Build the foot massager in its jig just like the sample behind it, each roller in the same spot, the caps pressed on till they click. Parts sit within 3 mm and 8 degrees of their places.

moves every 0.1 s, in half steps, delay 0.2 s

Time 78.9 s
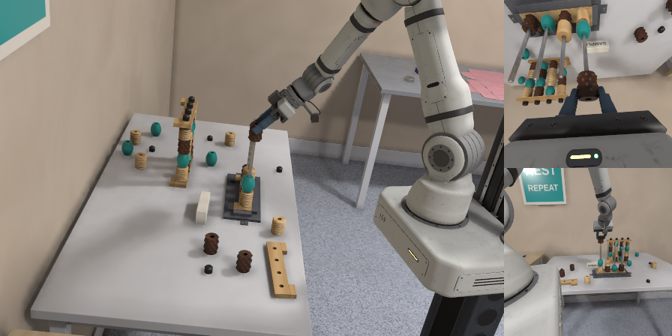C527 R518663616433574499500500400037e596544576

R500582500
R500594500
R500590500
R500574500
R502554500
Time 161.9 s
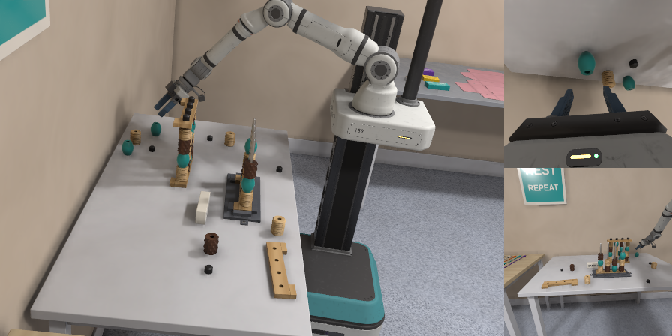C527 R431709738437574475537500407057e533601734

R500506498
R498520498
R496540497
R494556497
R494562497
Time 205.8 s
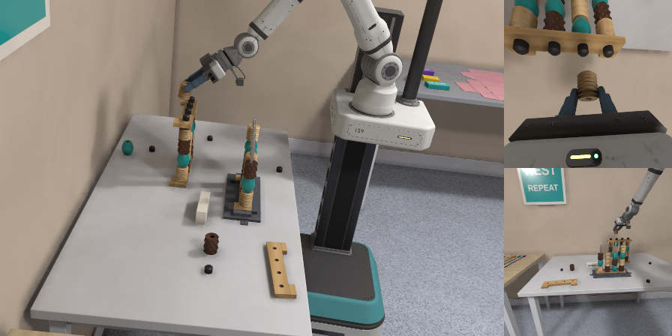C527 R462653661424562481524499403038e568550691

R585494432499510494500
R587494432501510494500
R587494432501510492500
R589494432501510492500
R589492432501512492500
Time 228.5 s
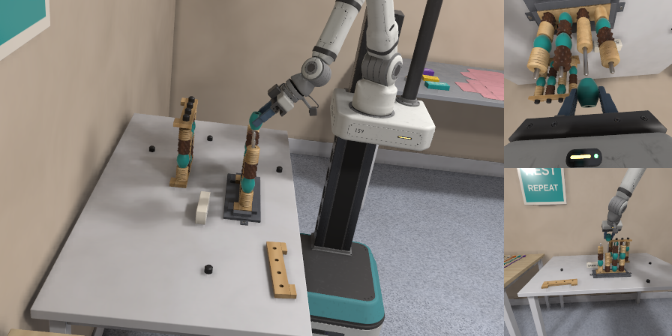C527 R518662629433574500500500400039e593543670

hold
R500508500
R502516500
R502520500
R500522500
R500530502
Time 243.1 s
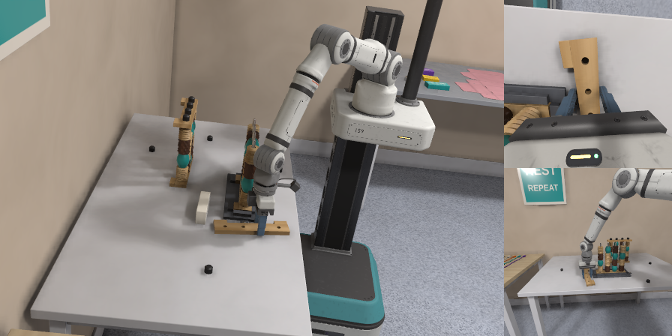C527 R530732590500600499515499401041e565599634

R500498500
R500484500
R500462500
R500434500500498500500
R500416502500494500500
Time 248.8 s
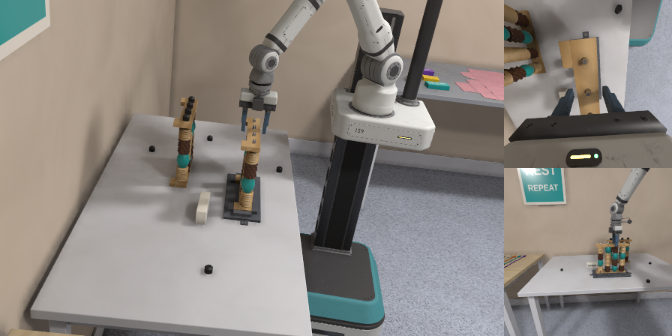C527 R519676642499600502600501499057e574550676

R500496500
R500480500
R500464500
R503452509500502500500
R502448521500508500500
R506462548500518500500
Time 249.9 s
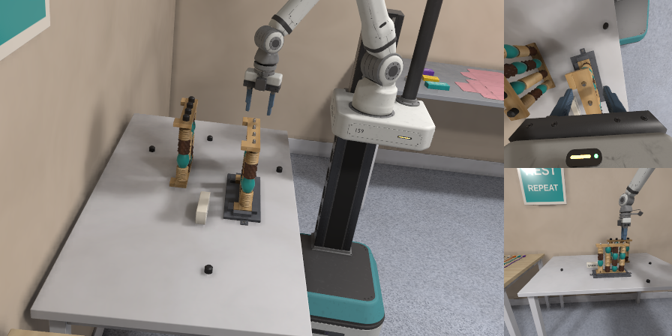C527 R522665657498600502597502477057e582542686

R513532541500538500500
R511536530500538500500
R510542524500538500500
R510546522500538500500
R513550521498538502500
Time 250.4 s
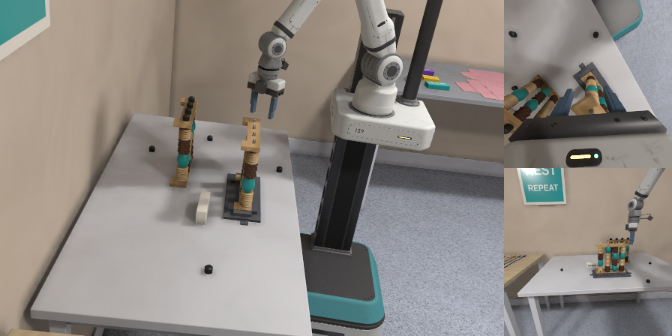C527 R525672668498600502586503448057e581542690

R515554521498538502500
R516556523498536500500
R518558524498536500500
R519556522500538500500
R521554522500538500500
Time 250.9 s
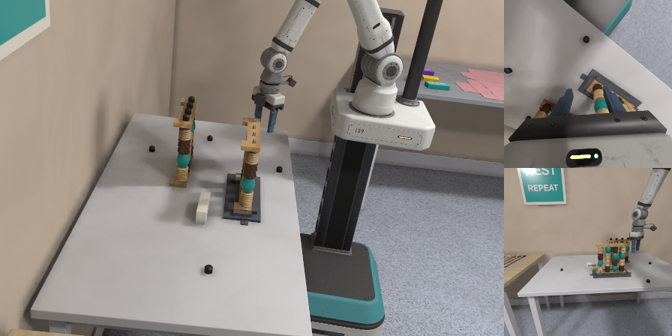C527 R529687674499600501560501420057e573547689

R521552520500538500500
R521552520498538500500
R521548518498538500500
R523546518500538500500
R522544516500538502500
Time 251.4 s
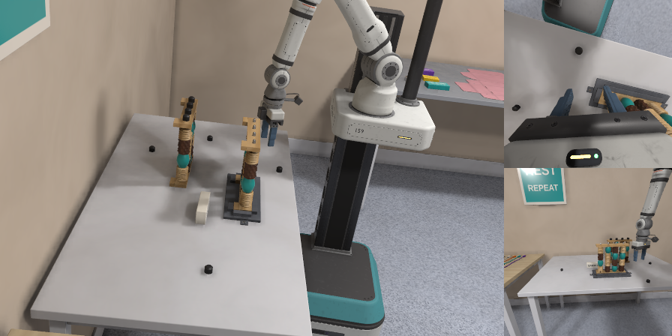C527 R534702680499600500529500404057e563554689

R522542516500538500500
R522536516500538500500
R522532516500538500500
R522526514500536500500
R522520514500536500500
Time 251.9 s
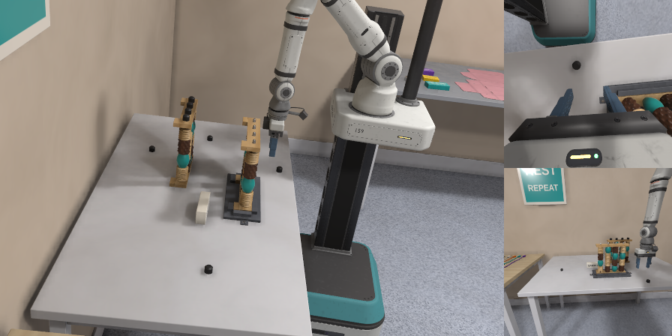C527 R540713684499600500494500400057e555561688

R520514514500538500500
R520508514500538500500
R520504512500538500500
R518502511500536500500
R516502511500532500500
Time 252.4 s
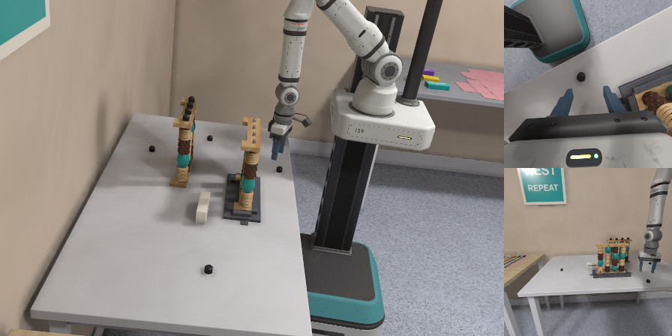C527 R546717688499600500461500408057e551565689

R513504508500526500500
R509506506500520500500
R506506503500514500500
hold
hold
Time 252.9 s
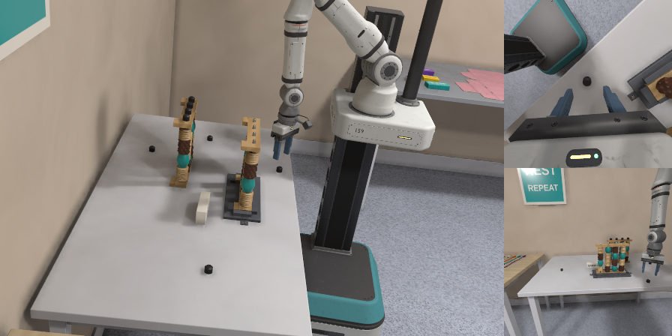C527 R549718690499600500439500420057e550566690

hold
R502516500500500500480
R502534502
R500550502
R500554500
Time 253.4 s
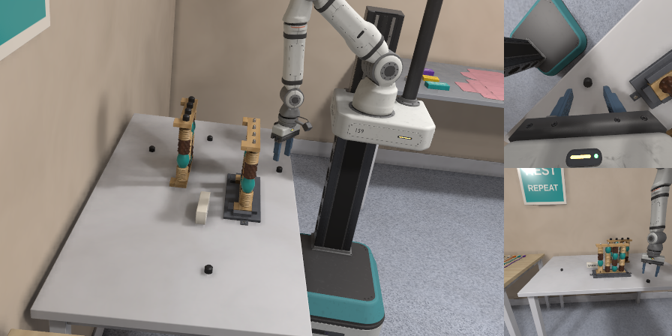C527 R550720690499600500438500422057e549568690

R500548500
R500534500
R500516502
hold
R502500500
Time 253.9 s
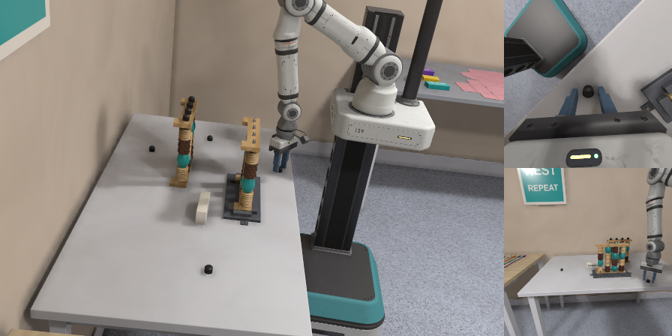C527 R549732690499600500438500422037e541580688

hold
R500500500500500498500
hold
R500500500500500500462
hold
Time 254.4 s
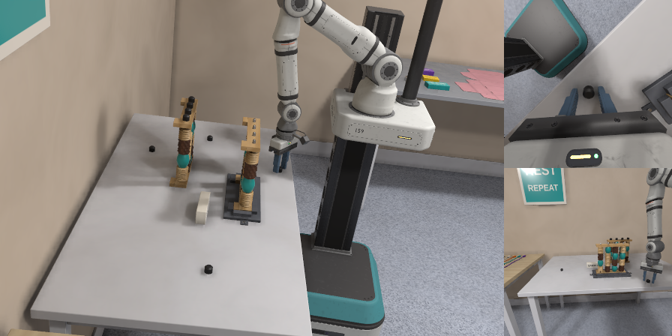C527 R550732690500600500438500421037e540581688

hold
hold
hold
hold
R500490500
R500474500
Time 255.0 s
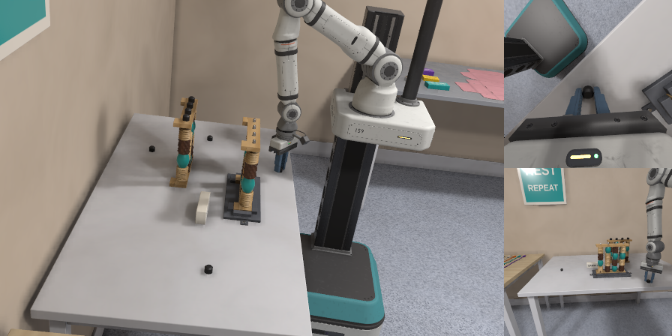C527 R550732690500600500438500421022e540581688

R498450498
R497428495500498500500
R493414483500494500500
R486410463500488500500
R481414448500484498500
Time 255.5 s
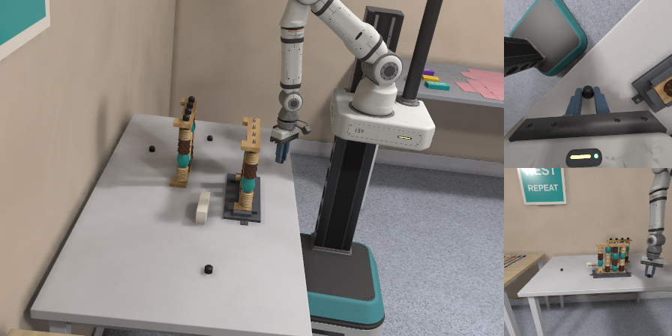C527 R549720689500600500439500421022e547571689

R476418439500480498500
R473420434500478500500
R474422430500478500500
R472426428498478500500
R472428428498478500500
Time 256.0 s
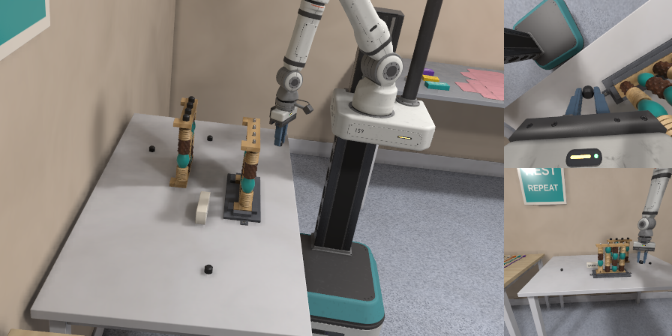C527 R543698675500600500453500412022e567551686

R472428430498478500500
R472426428500478498500
R470428428500478498500
R466432427500476500500
R460436426498476500500
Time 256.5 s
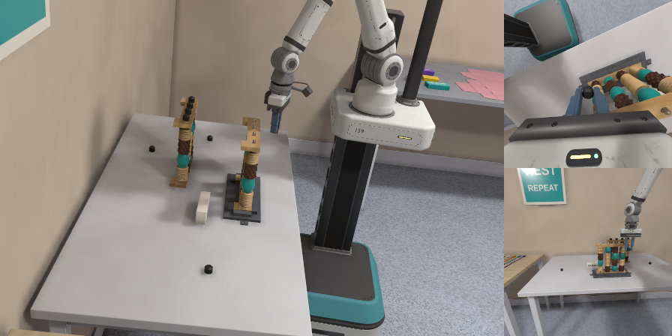C527 R536678656500600500471501404022e581544683

R452444427498478500500
R443454429500480500500
R441462433500480502500
R449480444500482502500
R463504459500488502500
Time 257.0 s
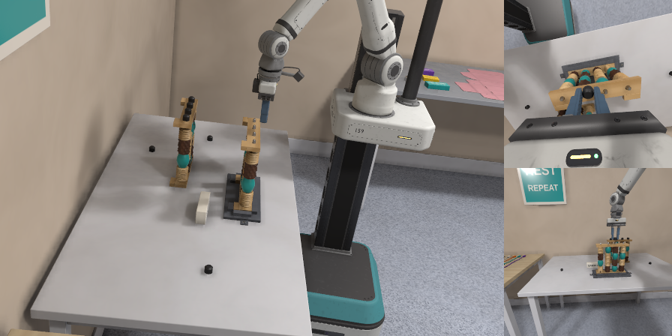C527 R524663637500600500491501400022e583544679

R478522476500492500500
R490528488
R496522497
hold
hold
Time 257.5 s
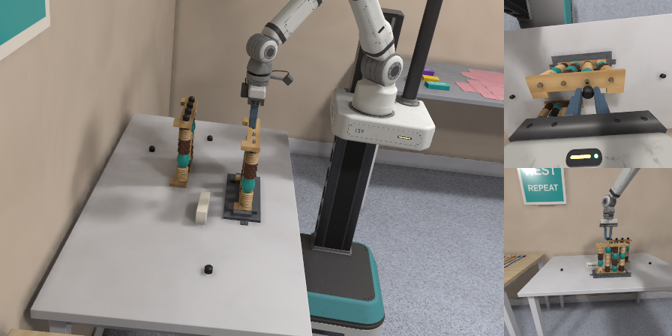C527 R517666629500600501500501400022e576550673

hold
R510502502500500502500
R516506503
R514514502498500502500
R508520501
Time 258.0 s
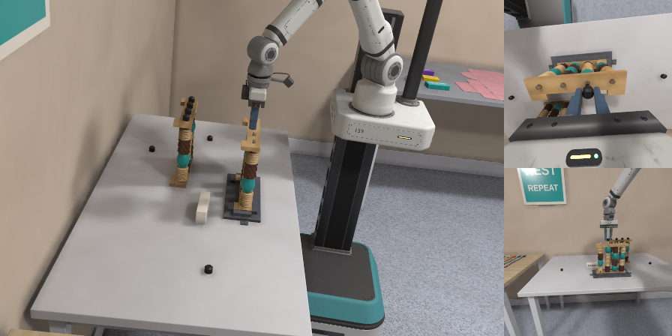C527 R518667629499600500500500400022e576550673

R502524500
R502524500
R500524500
R500522500
R500522500
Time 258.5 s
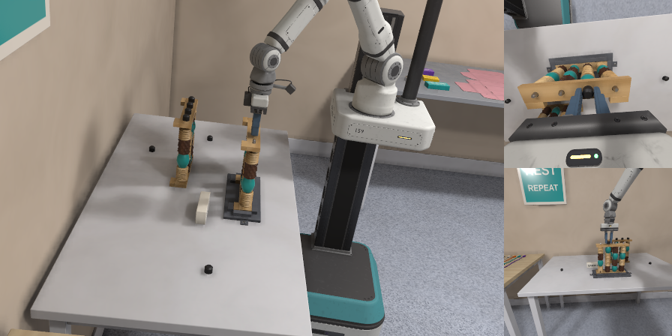C527 R519672629499600499500499400022e576551672

hold
R502512500
R502504500
hold
hold
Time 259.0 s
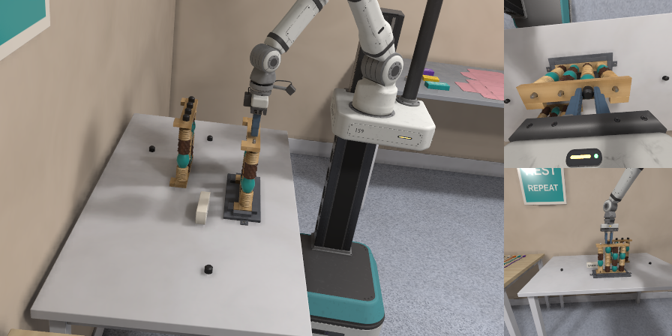C527 R519672629498600499500499400021e575552671

R500500500500500500500
hold
hold
hold
R500500500500500500516
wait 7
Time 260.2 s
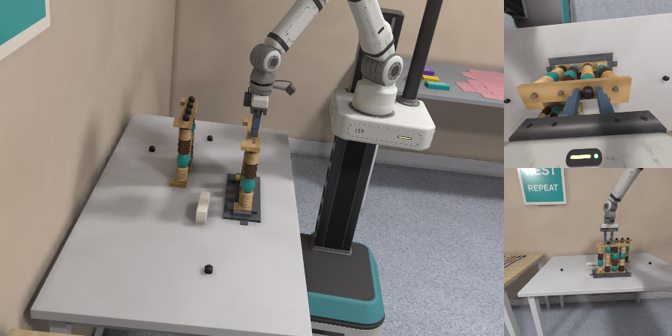C527 R519672629498600499500499400035e576551671

R500498500
R500486500
R500472500
R499452494498500502500
R499438484495496503500
R494446462488492508500
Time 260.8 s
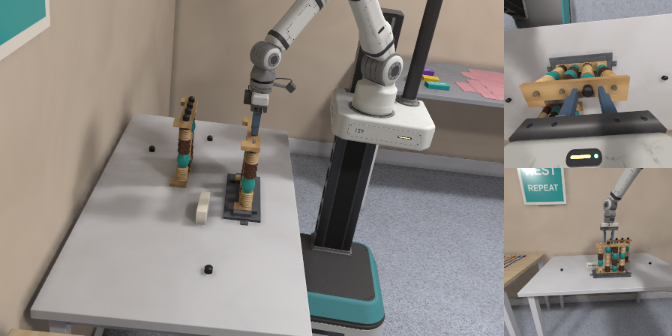C527 R519669629498600499500499400037e577550672

R490468439482488511500
R486488420477484516500
R483498414475482518500
R483508412474482520500
R483516410474482520500
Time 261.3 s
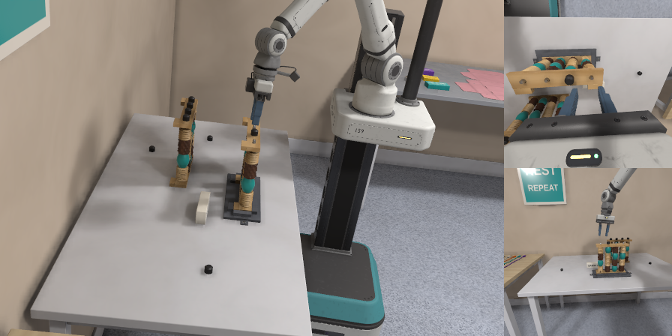C527 R517659617491599487509488401037e582547673

R484532408474482522500
R484544408475482524500
R485560414479484527500
R484570416485488528500
R483576422493492529500
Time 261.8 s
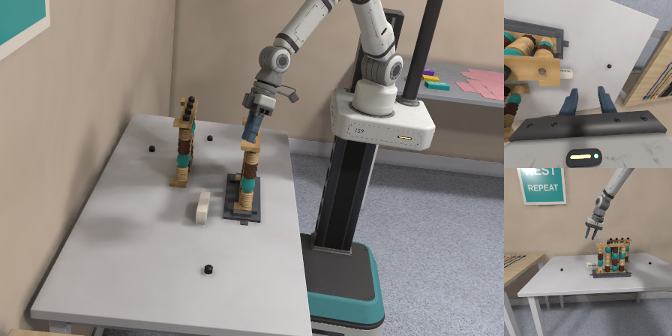C527 R513665593477590463529470409037e579553665

R483576424497494530500
R487560437497496526500
R492542456501498518500
R493530468504500513500
R493528470504500511500
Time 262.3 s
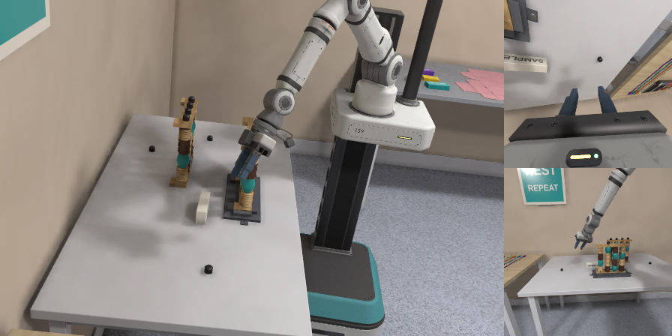C527 R509683574460579454543472414037e574568649

R492532466504500511500
R486544453506500513500
R481558434509498518500
R477566423511498516500
R475566422512498514500
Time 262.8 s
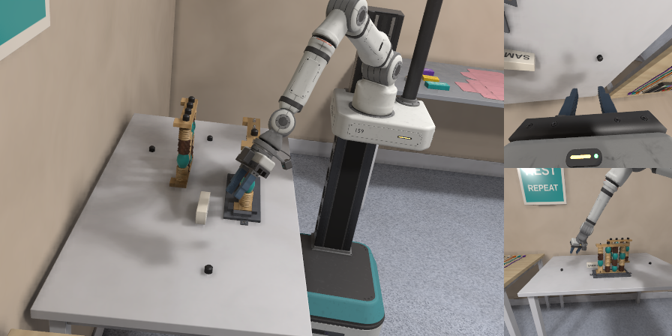C527 R506692564451575456546480414037e573579640

R474558426510498512500
R476554429510496510500
R479544437509496506500
R482534450508496503500
R486522465504498503500
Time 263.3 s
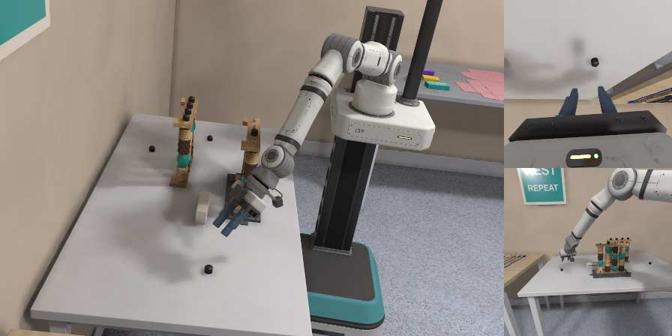C527 R500708545443573463550495413037e572606627

R490516478502498502500
R494508489
hold
R500498500500500500500
hold
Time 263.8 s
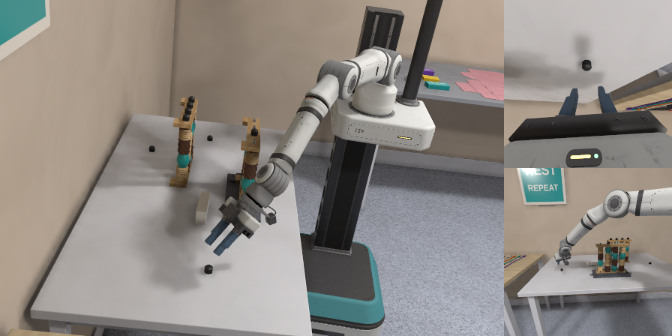C527 R497715537442574465551500414037e572621624

hold
R496518499
R494538497
R494558497
R493562495
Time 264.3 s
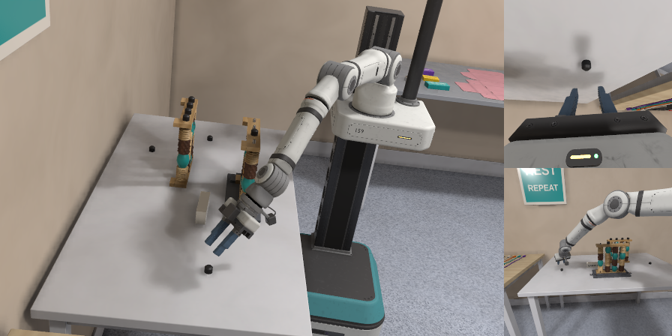C527 R497716536442574465551500414037e572623624

R494552497
R494536499
R498516500
R500506500
hold
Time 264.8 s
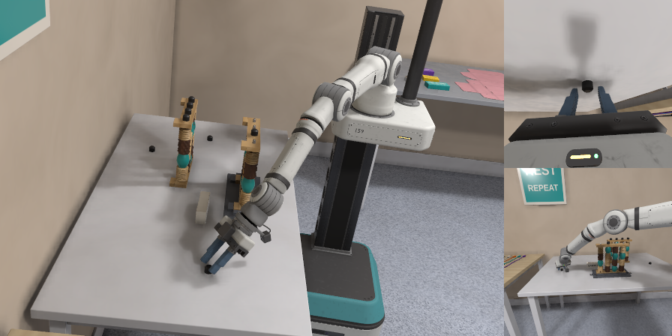C527 R495729535442574465551500414037e572639624

R500500500
R500500500500500500462
hold
hold
hold
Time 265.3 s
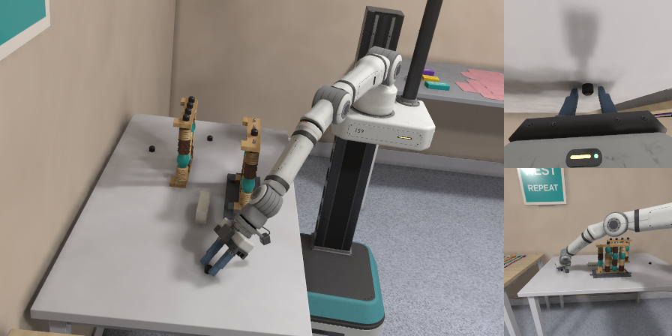C527 R495730535442574465551500414037e572640624

hold
hold
R500496500
R500480502
R500458502
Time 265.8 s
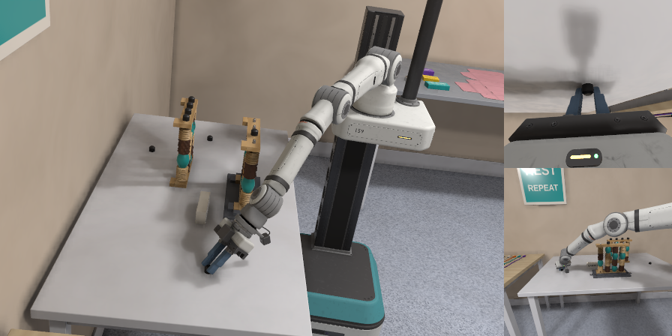C527 R495730535442574465551500414021e572640624

R501430506
R503412515502504500500
R508402536502510498500
R514406557505514497500
R516412572505516497500
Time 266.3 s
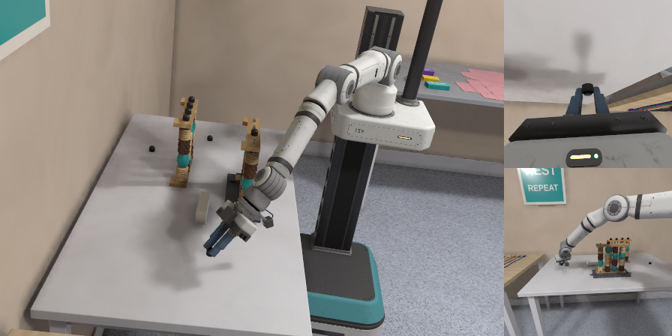C527 R496715537442574467550500413021e572625624

R518418580503518496500
R522422585502518498500
R523424587502518498500
R525426588502518498500
R525428590502518498500
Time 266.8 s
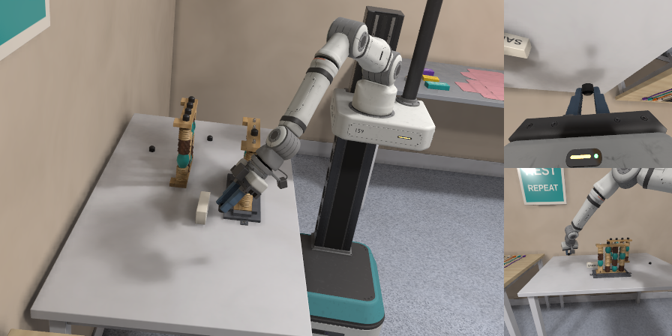C527 R501692557439576477537501407021e575592631

R527432590500518500500
R526432592500518500500
R526434592500518502500
R526436594500520502500
R527442598500520502500
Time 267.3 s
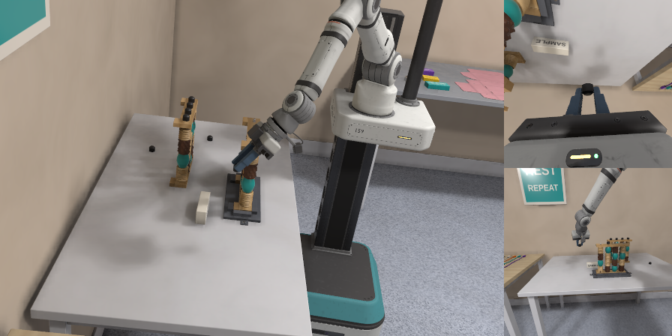C527 R507674580436576486522501403021e582568643

R527446600500518500500
R529456601500518502500
R528468594500518502500
R521494577500514502500
R513518553500510500500
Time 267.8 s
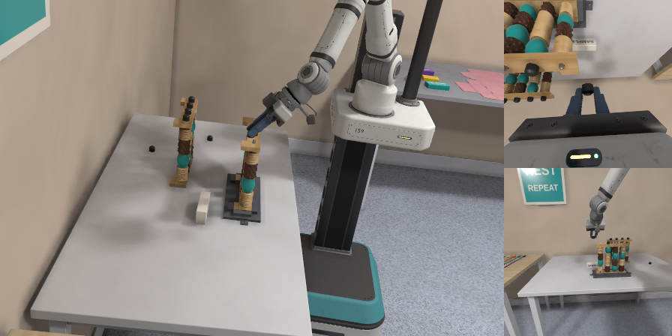C527 R515660606433574495506500400021e590550659

R505532527
R502532511502502500500
R502520502
hold
hold
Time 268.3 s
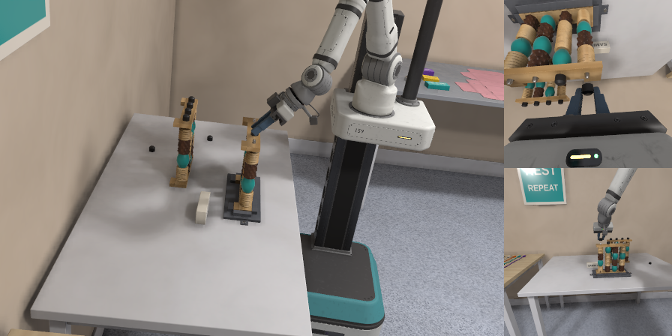C527 R518665616433574500500500400021e591548663

hold
R498506500
R498512500498500500500
R498516500
R500518500
R500518500
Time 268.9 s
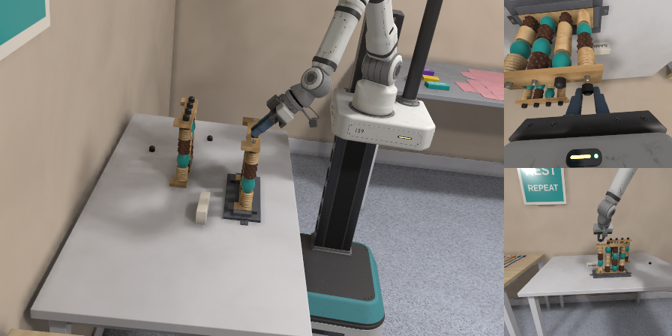C527 R518666616433574500500500400021e590549661

R500516500
R500510500
hold
hold
hold
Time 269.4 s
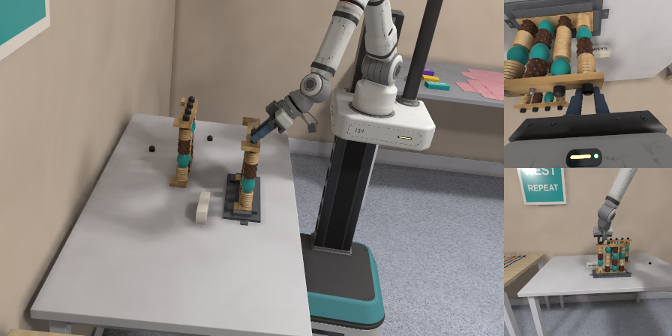C527 R518670615433574499500499400021e589551659

R498500500500500500517
hold
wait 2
R500500500
hold
R502490500
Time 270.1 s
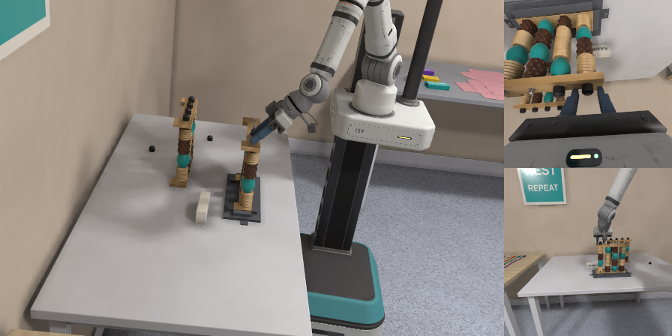C527 R517670615433574499500499400038e589551659

R500474500
R495452503
R488436510500498502500
R470436523499494504500
R442454541499488506500
